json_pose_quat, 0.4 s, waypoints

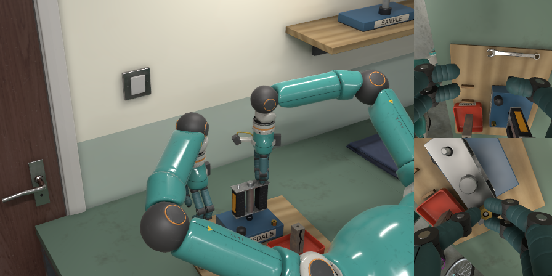R 469 -34 1055, -1 0 -100, 74 -67 -1, 2, tips 0 -10 145, 12 9 146, -12 8 146. L 438 234 1082, 0 1 -100, 97 -26 0, 46, tips 0 32 129, 12 -31 131, -12 -31 131. Base. Camera -500 986 1962, 67 -57 -49, -65 -76 -1
{"right": {"position": [0.469, -0.034, 1.055], "rotation": [0.003, -0.914, -0.405, 0.003], "gripper": 0.002, "thumb": [0.000, -0.010, 0.145], "index": [0.012, 0.009, 0.146], "middle": [-0.012, 0.008, 0.146]}, "left": {"position": [0.438, 0.234, 1.082], "rotation": [0.003, -0.793, -0.610, -0.002], "gripper": 0.046, "thumb": [0.000, 0.032, 0.129], "index": [0.012, -0.031, 0.131], "middle": [-0.012, -0.031, 0.131]}, "base": [0.000, 0.000, 0.000]}

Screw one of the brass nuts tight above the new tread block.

{"right": {"position": [0.470, -0.033, 1.055], "rotation": [0.004, -0.990, -0.138, 0.002], "gripper": 0.000, "thumb": [0.000, 0.001, 0.140], "index": [0.012, 0.002, 0.143], "middle": [-0.012, -0.002, 0.143]}, "left": {"position": [0.438, 0.233, 1.082], "thumb": [0.000, 0.032, 0.130]}}
